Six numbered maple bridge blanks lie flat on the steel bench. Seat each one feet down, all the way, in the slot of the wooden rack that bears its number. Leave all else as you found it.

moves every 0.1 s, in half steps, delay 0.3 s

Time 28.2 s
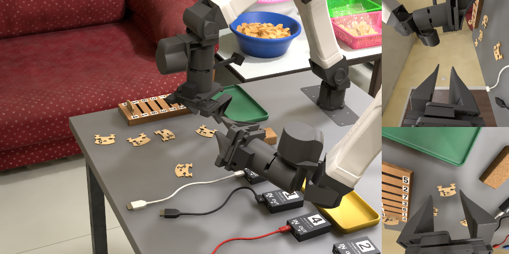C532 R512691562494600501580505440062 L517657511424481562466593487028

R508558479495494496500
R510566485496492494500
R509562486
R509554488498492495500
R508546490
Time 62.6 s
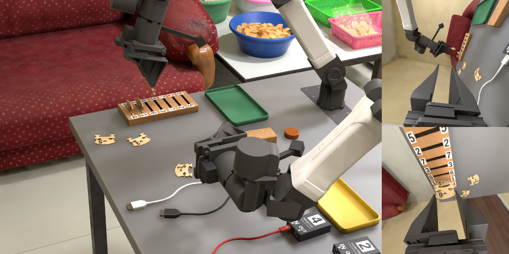C532 R476676578466594495535508407044 L520660510463493593501600508029

R494490498
hold
hold
R496480499
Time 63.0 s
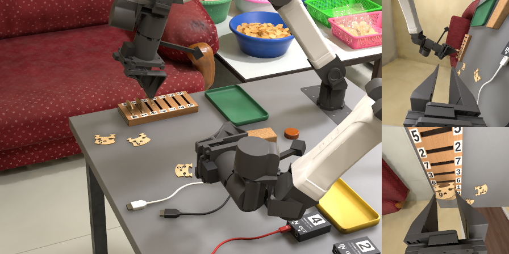C532 R475683580466594500539514409044 L521660510463493593502600508029

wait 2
R493506495499496502500
R488528493496496499500
R488536491495500496500
R489542489495502496500
R491544490496504494500
R491538490
hold
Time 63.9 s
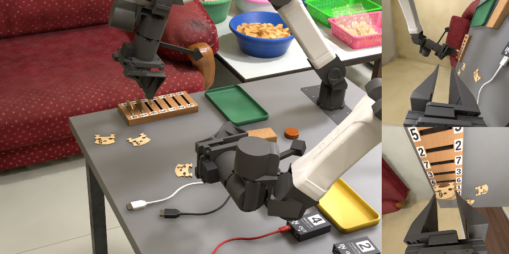C532 R475684580465594500539514409044 L521660510463493593502600508029

hold
R494528489494504498500
hold
R491528484492508499500
R490528481489510500500
R491528479487512499500
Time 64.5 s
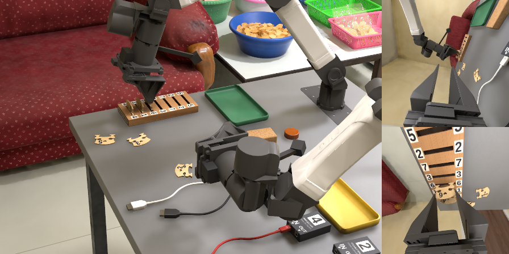C532 R475687579467594500539513409044 L521660510463493593502600508029

R493526480487512499500
R491526486485506499500
R490522494485498499500
R488506498484492502500
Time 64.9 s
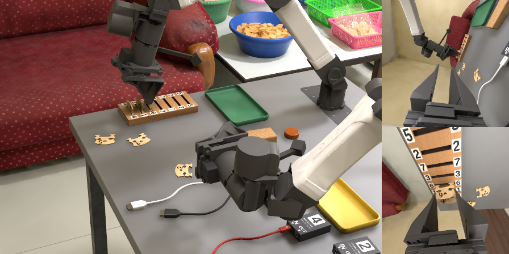C532 R475687579467594499536512408044 L521660510463493593502600508029

R487490495482488508500
R479486494481484516500
R473484492481482523500
R469482492476490534500
